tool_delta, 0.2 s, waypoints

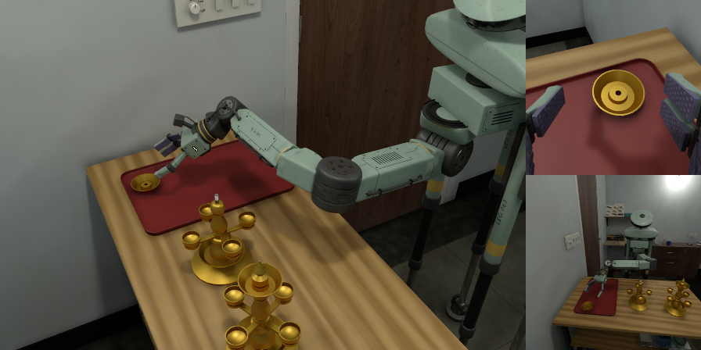R -286 817 1146, -82 57 -3, -7 -6 100, 93. Base. Camera 915, -1 60 80, 100 2 0

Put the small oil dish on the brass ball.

R496509512502503498500 B500500500
